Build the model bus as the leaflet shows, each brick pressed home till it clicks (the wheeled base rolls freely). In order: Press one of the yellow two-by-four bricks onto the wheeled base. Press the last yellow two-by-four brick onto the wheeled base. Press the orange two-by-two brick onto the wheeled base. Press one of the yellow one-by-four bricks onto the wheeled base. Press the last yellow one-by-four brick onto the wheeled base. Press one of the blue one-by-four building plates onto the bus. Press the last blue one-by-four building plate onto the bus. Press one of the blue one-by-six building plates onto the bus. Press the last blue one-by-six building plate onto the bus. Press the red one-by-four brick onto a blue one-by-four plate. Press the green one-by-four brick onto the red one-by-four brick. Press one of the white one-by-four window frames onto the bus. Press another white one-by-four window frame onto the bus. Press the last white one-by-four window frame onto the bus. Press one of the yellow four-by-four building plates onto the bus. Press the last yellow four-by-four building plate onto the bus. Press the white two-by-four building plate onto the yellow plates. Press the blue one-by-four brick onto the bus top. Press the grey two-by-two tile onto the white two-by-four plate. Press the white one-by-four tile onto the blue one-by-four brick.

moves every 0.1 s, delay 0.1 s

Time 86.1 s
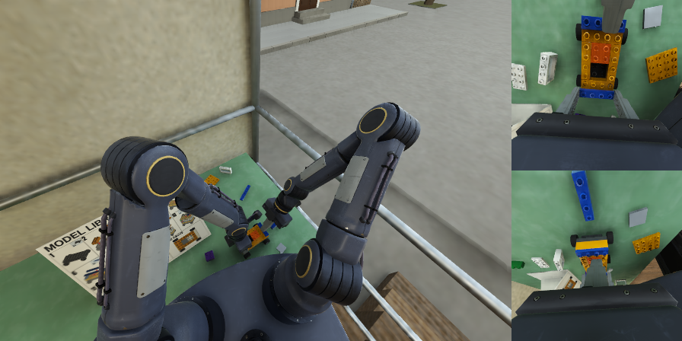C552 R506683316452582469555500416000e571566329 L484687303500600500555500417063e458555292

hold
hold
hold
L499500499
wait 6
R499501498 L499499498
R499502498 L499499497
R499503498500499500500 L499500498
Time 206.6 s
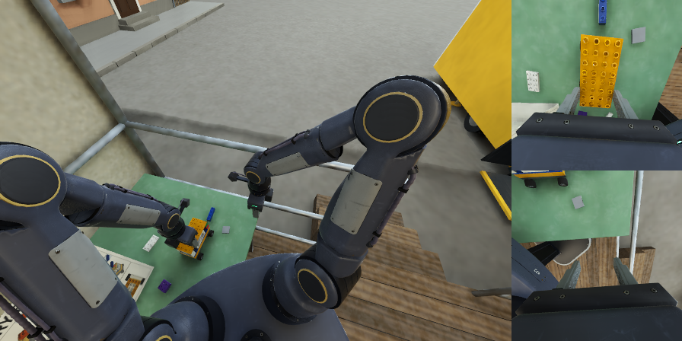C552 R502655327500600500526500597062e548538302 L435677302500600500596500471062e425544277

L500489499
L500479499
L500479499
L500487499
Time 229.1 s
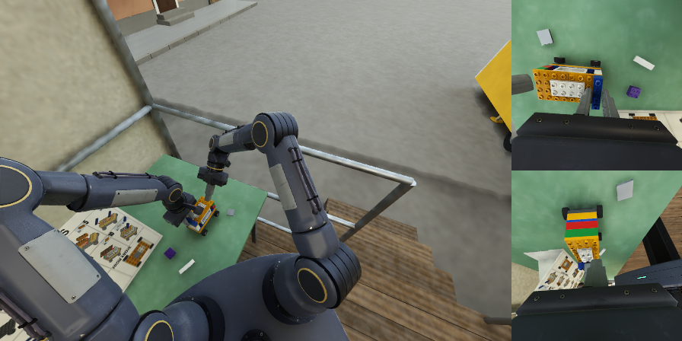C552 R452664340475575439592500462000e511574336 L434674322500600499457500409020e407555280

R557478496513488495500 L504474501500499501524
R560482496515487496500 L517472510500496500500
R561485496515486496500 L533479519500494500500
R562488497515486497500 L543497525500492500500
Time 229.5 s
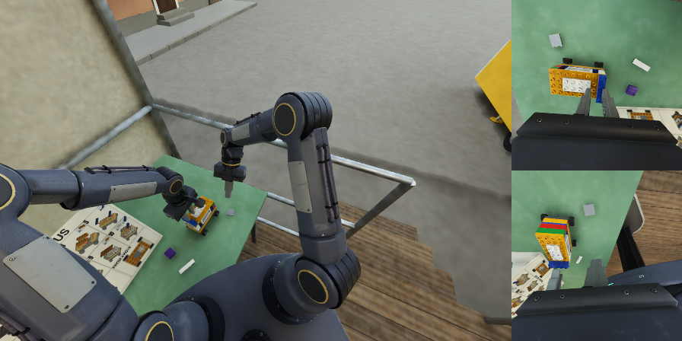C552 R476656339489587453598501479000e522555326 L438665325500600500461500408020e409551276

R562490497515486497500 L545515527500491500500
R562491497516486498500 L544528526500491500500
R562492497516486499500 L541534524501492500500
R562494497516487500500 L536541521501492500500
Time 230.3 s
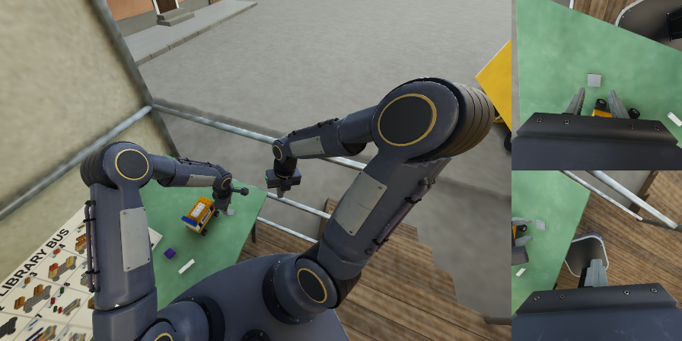C552 R525651337500600494599501517000e553537296 L468690343500600499481499402044e432570305

R516510498505496500500 L502521501
R506507499 L499511500
R501502499
hold
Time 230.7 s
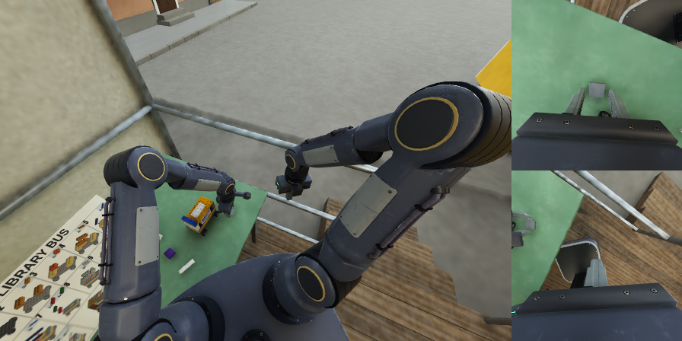C552 R531655337500600500598500522000e557536293 L470698344500600500482500402044e436577309

L500499499
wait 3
R499500498
hold
hold
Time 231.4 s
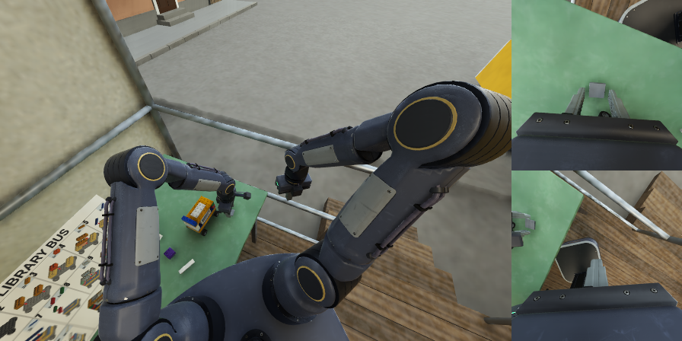C552 R531655336500600500598500522000e557536293 L470698344500600500482500402044e436577310

R499499499
hold
L499502499
L499507499
L500509499
L500507499
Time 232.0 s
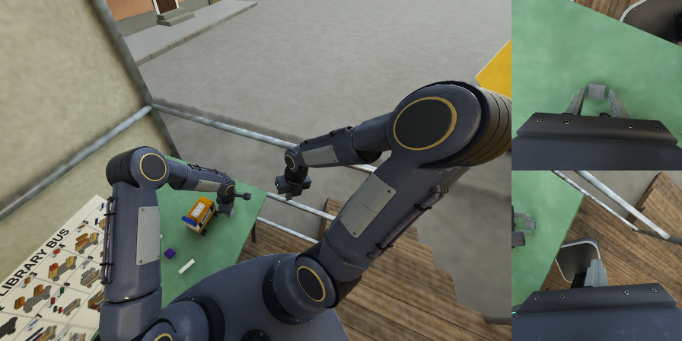C552 R531655336500600500598500522000e557536293 L469700344500600500482500402044e436578310

L500504499
hold
hold
L499500499500500500460
L499500499500500500460
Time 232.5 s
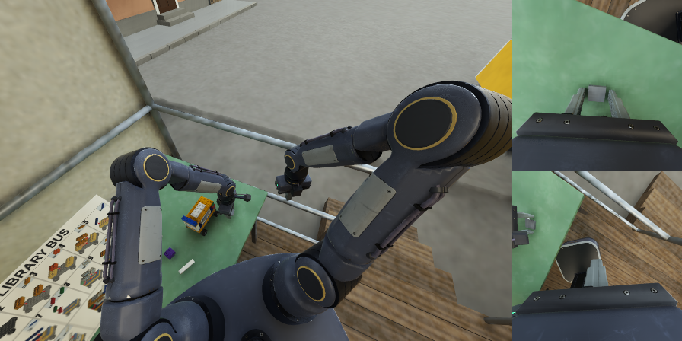C552 R531655336500600500598500522000e557536293 L470702344500600500482500402044e437580311

L500499499500500500460
L500499499
L500499499500500500462
hold
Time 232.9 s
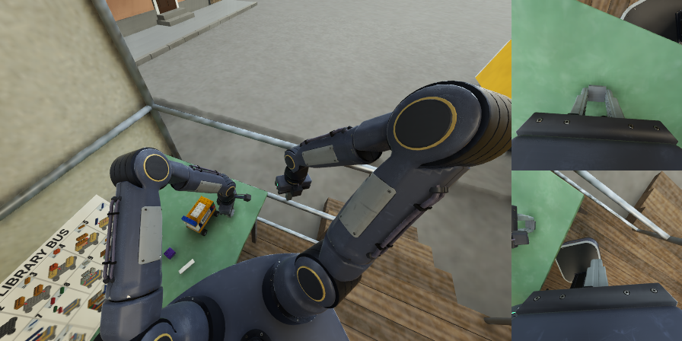C552 R531655336500600500598500522000e557536293 L470702344500600500482500402031e437580311

hold
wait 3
L499486499501499500500
L498470499501497500500
L493454498500491500500
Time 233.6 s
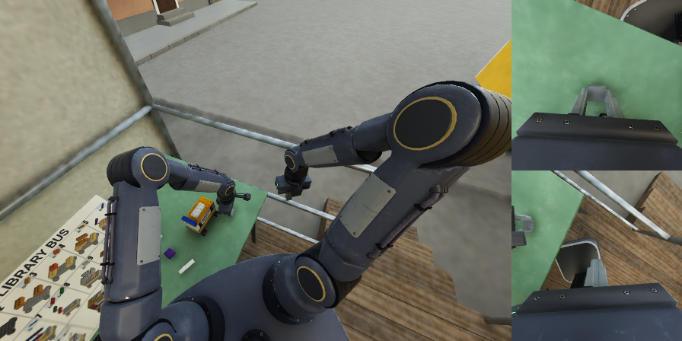C552 R531655336500600500598500522000e557536293 L469698344500600500483500401031e437579310

L486446496499482500500
L478448494500472500500
L473454493500465500500
L470464492499462500500
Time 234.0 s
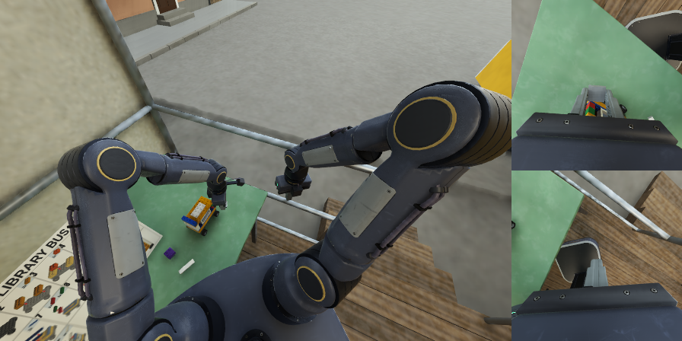C552 R531655336500600500598500522000e557536293 L463677343500600501514501401031e431564300

L470474493499461500500
L470483493500461500500
L471489493500461500500
L473496493500464500500
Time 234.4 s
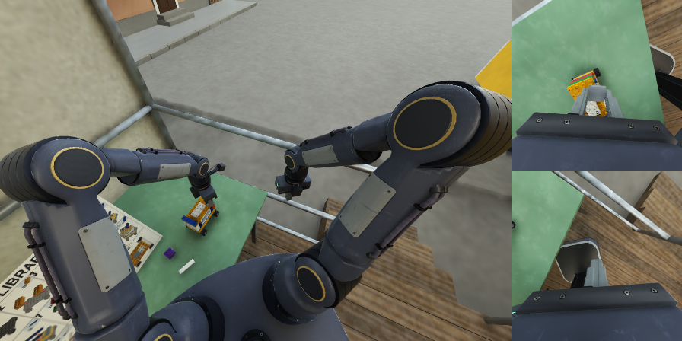C552 R531655337500600500598500522000e557536293 L450667340500600500566500424031e427554290

L476504494500469500500
L484512496500479500500
L491516498500489500500
L497512499500496501500
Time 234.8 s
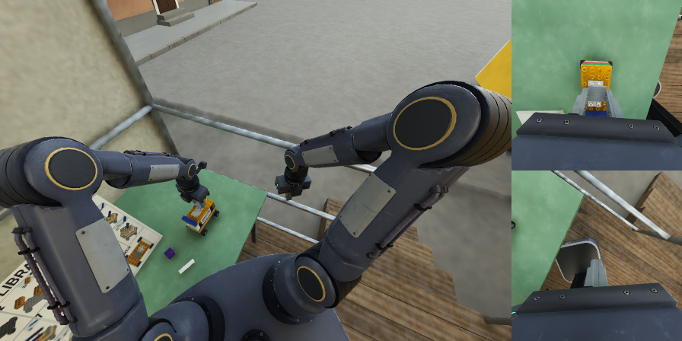C552 R531655337500600500598500522000e557536293 L442670338500600500589500455031e426552288

L499506499
hold
hold
hold
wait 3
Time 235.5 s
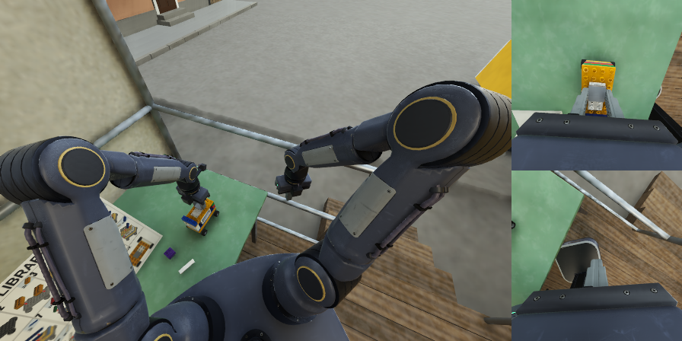C552 R531655337500600500598500522000e557536293 L441672338499600500590500457031e427554290

L500501499500500499500
L500503499
L500504499
L500503499
L500503498
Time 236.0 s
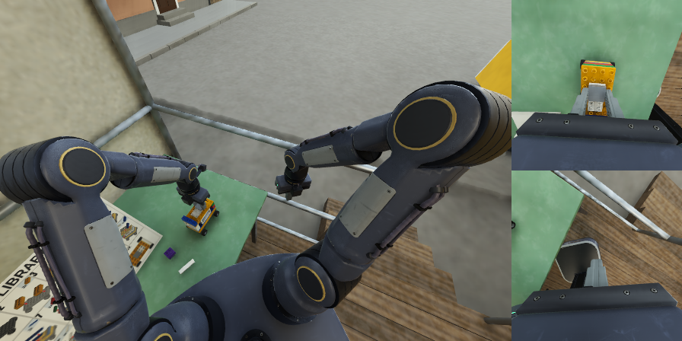C552 R531655337500600500598500522000e557536293 L441674338500600500590500457031e427555291

L499504497
L499506497
L499507497
hold
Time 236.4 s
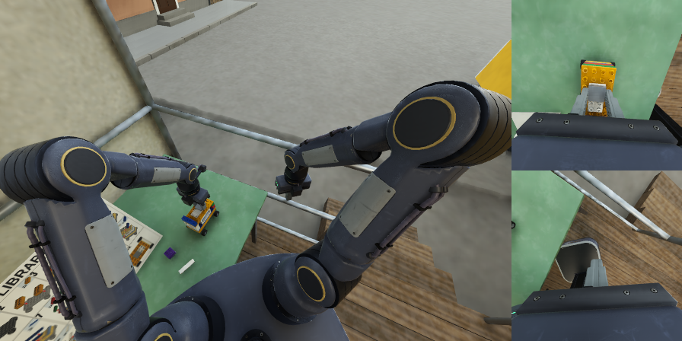C552 R531655337500600500598500522000e557536294 L441674338500600500590500457031e427555291

hold
hold
L500502499
L500500499500500500510
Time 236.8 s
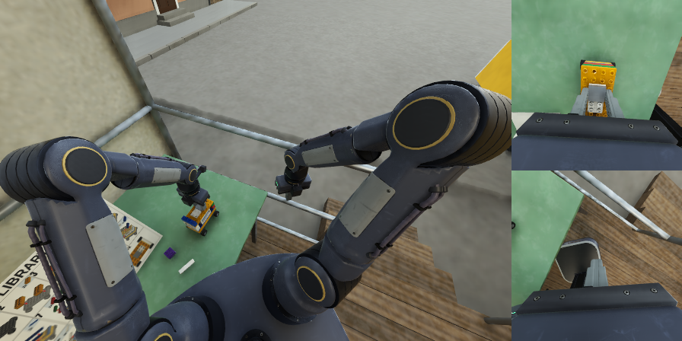C552 R531655337500600500598500522000e557536294 L441675338500600500590500457031e426555291

L500499499500500500505
R500499499 L500499499
hold
hold
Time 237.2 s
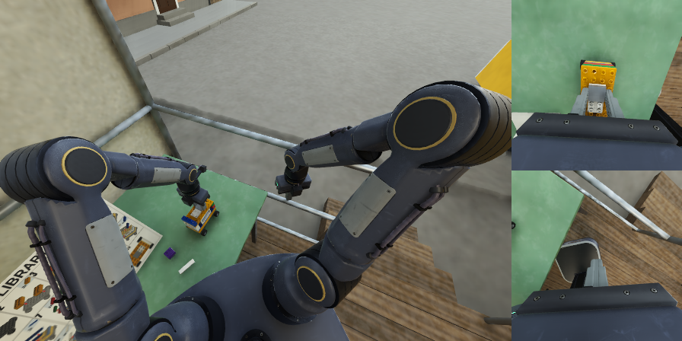C552 R531655337500600500598500522000e557536293 L441675338500600500590500457036e427555291

hold
hold
hold
R489494499497503499500 L500478499
R475489500494506499500 L500459497
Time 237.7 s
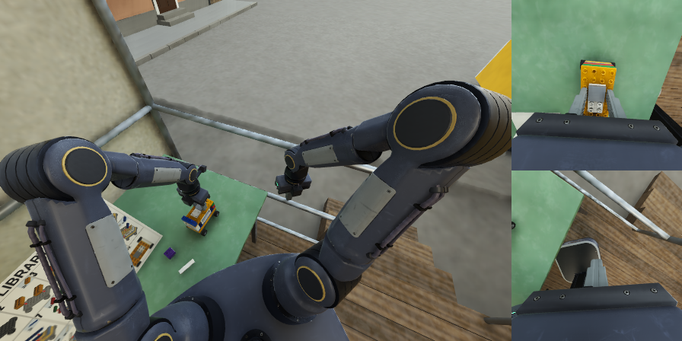C552 R531655337500600500598500522000e557536293 L441675338500600500590500457036e427555291

R457490501489510498500 L497457486501502500500
R443495501485513498500 L494470471500505500492
R436500501483514499500 L491490458500508500500
R433502501482515500500 L490508447499511500500
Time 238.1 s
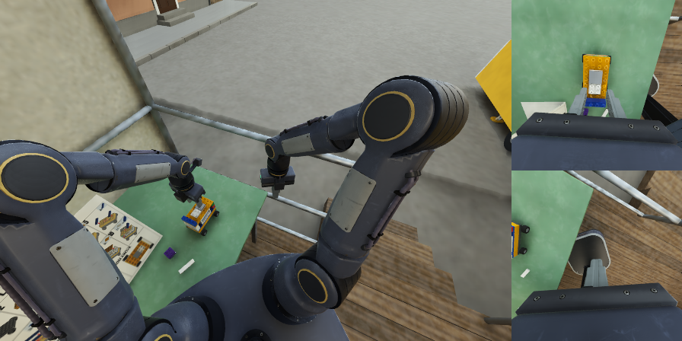C552 R515652337502599485600500509000e547538302 L440659333500600501589500454036e424546279

R434505501483514501500 L489520444499511500500
R433507502483515502500 L490526445500511500500
R434510502483515503500 L490531448500510500500
R435512503483515504500 L491534451500510500500
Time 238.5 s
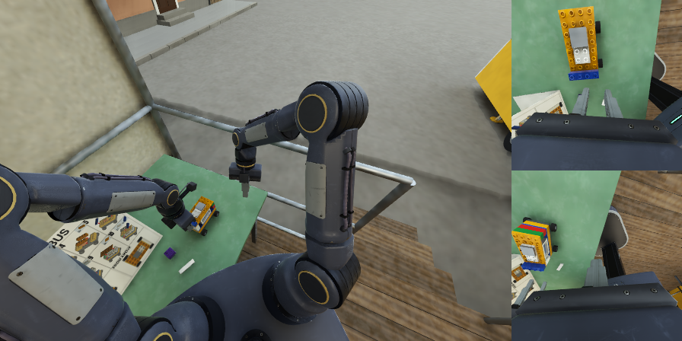C552 R486653338495592460599499487000e529548319 L436666310500600500580500440028e420542270

R435515503484515505500 L492539456500509500500
R437518504485514506500 L494543461500508500500
R446522504487512506500 L496543471499505500500
R454526503489511506500 L498541479499504501500
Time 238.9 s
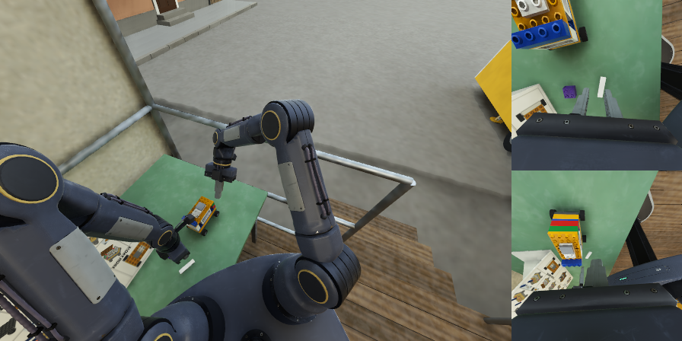C552 R459660340481579442594499467000e515564331 L432683292501600500572500430028e425547280

R472526502493508504500 L498532489
R487522501 L499523495
R496513501 L500512499501500500500
hold
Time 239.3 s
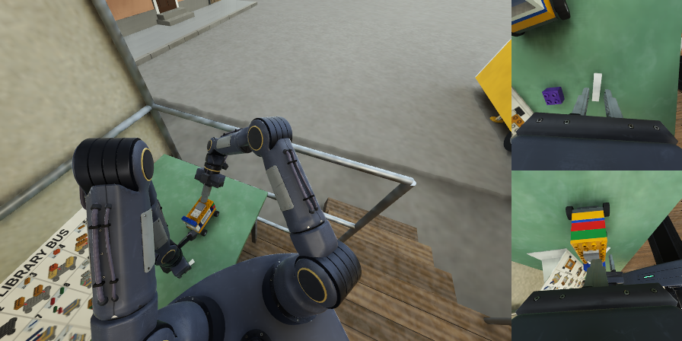C552 R445670340470571436590499457000e508579337 L431697286500600499569500428028e442562300

R501500500
hold
hold
hold
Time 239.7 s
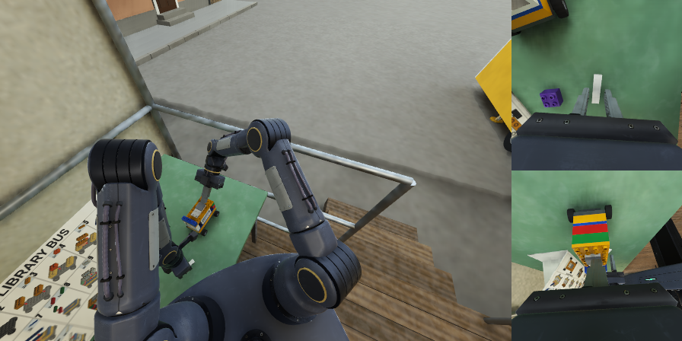C552 R445671341470571436590500457000e508580338 L431698286500600500569500428028e443564301

R502499500
L501500499
hold
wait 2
L501504500
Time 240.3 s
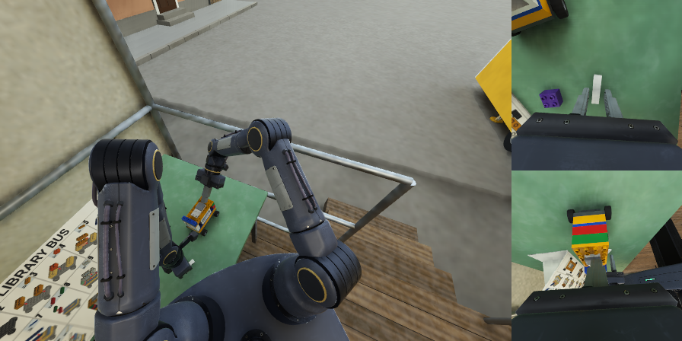C552 R445671341470571436590500457000e508579338 L431698286500600500569500428028e443564301

L501509500
L500509500
L500506499
hold
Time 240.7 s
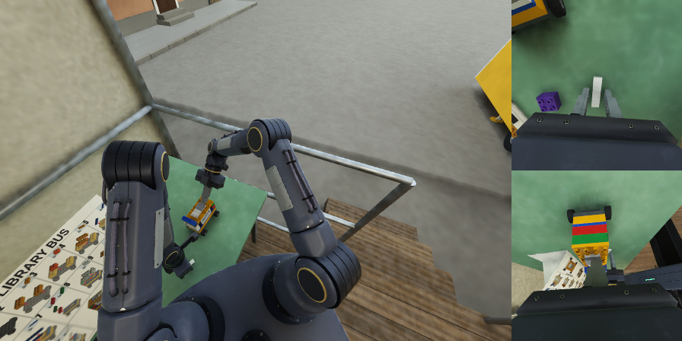C552 R445671341470571436590500457000e508579338 L431701286500600500569500428028e445567304

L501501499
hold
L500500499500500500472
hold
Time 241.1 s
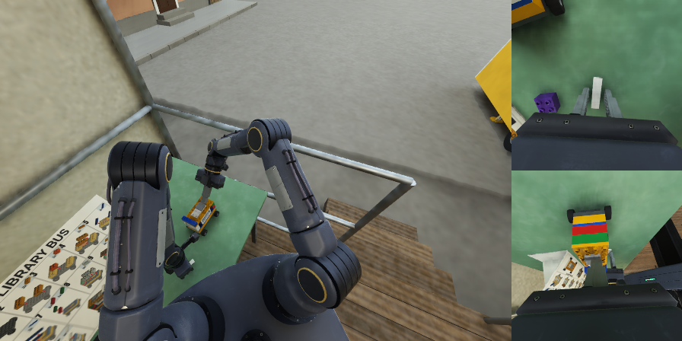C552 R445671341470571436590500457000e508579338 L431702286500600500569500428028e445569305

hold
hold
hold
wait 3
L501487500500501500500
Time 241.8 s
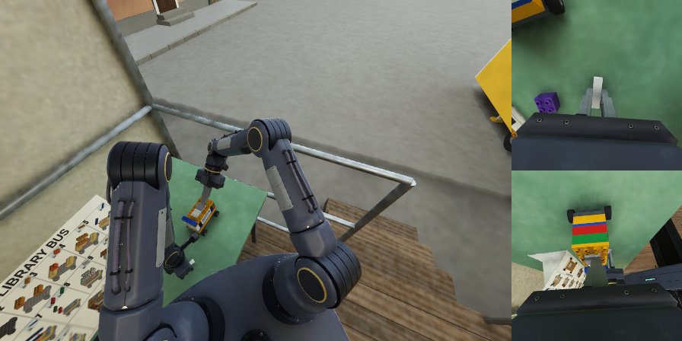C552 R445671341470571436590500457000e508579338 L431702286500600500569500428015e445569305

L501474502500503500500
L502463508500509499500
L502456517500517500500
L501454526500525501500
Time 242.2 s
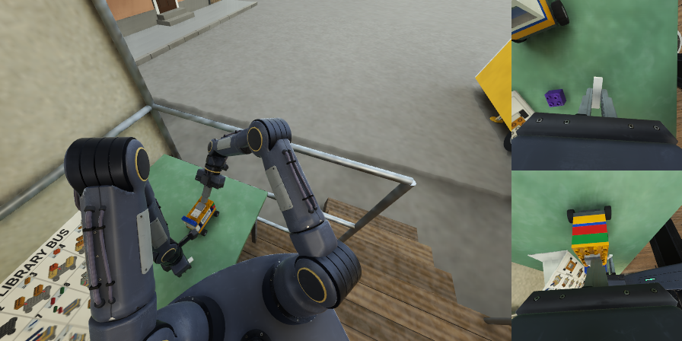C552 R445671341470571436590500457000e508579338 L432693288501600500565499424015e437556294

L500456533500532501500e438482444
L501463535500535500500
L504470536500536499500
L504477537500537499500
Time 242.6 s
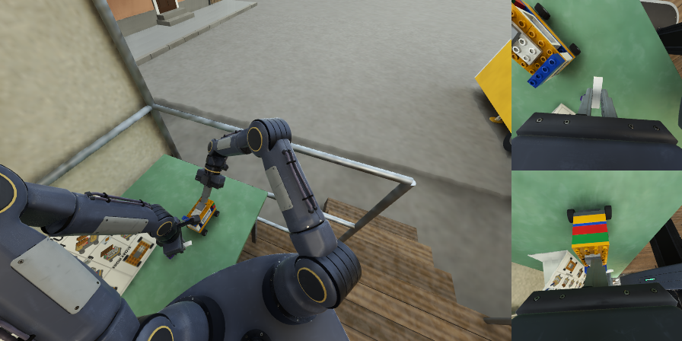C552 R445671341470571436590500457000e508579338 L432675301499600500527500404015e413546271

L504481537500536500500
L504488532500532500500
L503494527500528500500
L502503519500520500500
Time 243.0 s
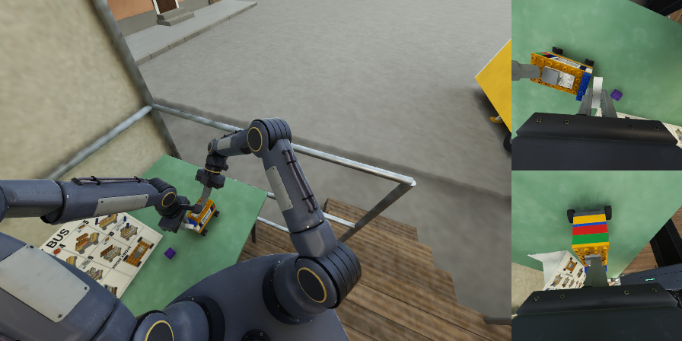C552 R445671341470571436590500457000e508579338 L433666316500600500476500403015e407549271

L502509511501512500500
L501509505501505500500
L500505501
hold
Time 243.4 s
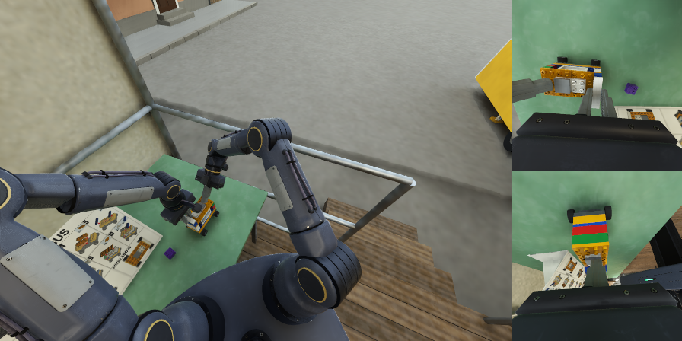C552 R445671341470571436590500457000e508579338 L434669322500600500457500410015e406553276

L501500499
L501500499
hold
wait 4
R501504499 L501501500
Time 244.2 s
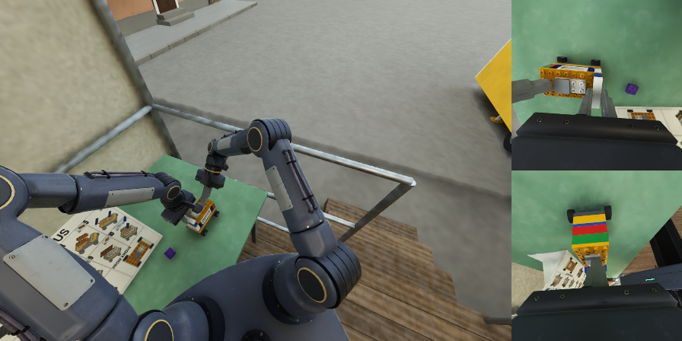C552 R445671341470571436590500457000e508579338 L434670322500600500457500410015e406553277

R501508499 L500503499
R501506499 L500503499
R500503499 L500503499
L500504499499500500500
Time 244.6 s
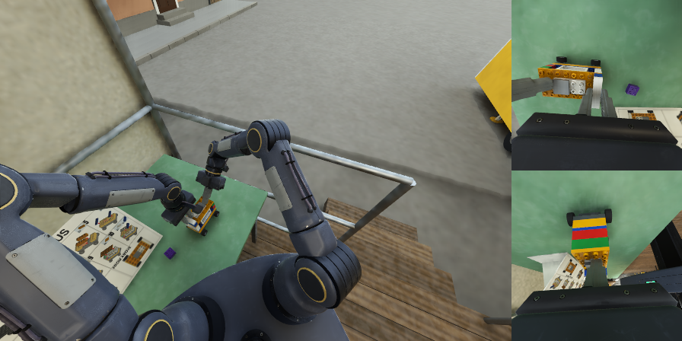C552 R445674341470571436590500457000e508581339 L434671322500600500457500410015e406554277

R501501499 L500506498
L500506498
hold
hold
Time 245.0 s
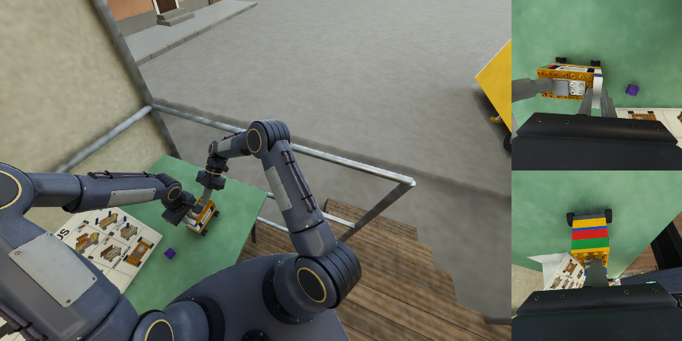C552 R445674341470571436590500457000e508581339 L434672322500600500457500410015e406554278

L500502499500500500500
L501500499500500500510
L501499499500500500505
hold
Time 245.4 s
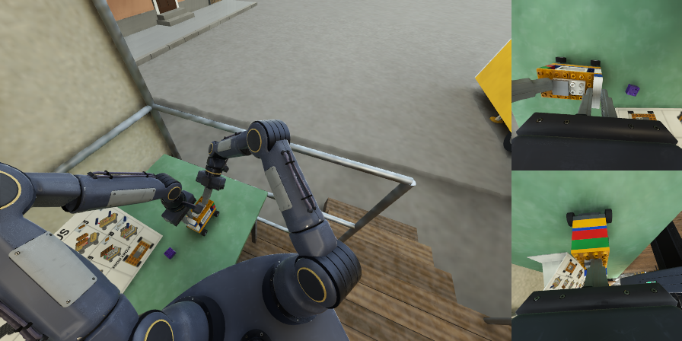C552 R445674341470571436590500457000e508581339 L434672322500600500457500410015e406554278

R500501499500500500500
hold
hold
hold
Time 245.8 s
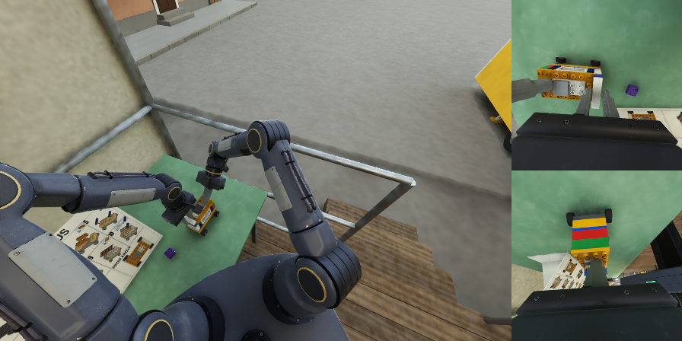C552 R445674341470570436590500457000e508581339 L434671322500600500457500410020e406554278

hold
R503489499501500499500 L499486499500498500500
R508477499503498499540 L497473496500494500540
R523469498508493497540 L491466488501482500540
R540469497513488495540 L484469480500469500540
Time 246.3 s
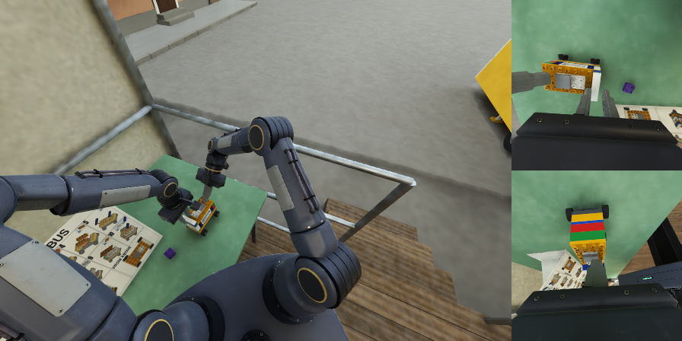C552 R448668340472573437591500459000e509577337 L433664320500600500463500407020e406551273

R552473497518485494540 L480476477500463500540
R559479498521482494540 L479483477500461500540
R560485498521481495540 L480490477500462500540
R560489499522481496540 L480494477499462500540
